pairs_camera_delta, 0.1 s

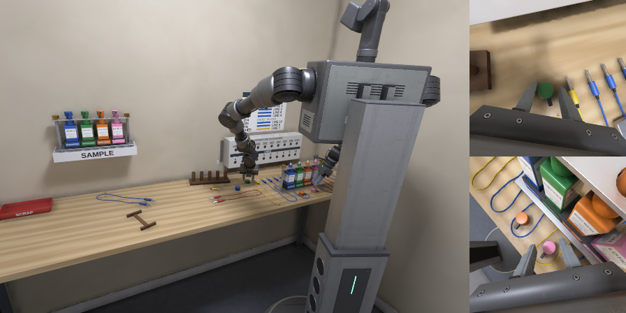R 479 153 1507, -49 82 31, 5 -33 94, 45. L 85 140 1584, -2 66 75, 100 8 -5, 43. Base. Camera 1477, 5 -94 -33

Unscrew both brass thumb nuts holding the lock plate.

R: position x=+5 y=-53 z=-19 rotation rx=-2.6 ry=+12.8 rz=-4.1 grip=+2 | L: position x=+13 y=-14 z=-10 rotation rx=-2.1 ry=+6.9 rz=+2.7 | base forward=+0 left=+0 turn_left=+0.0
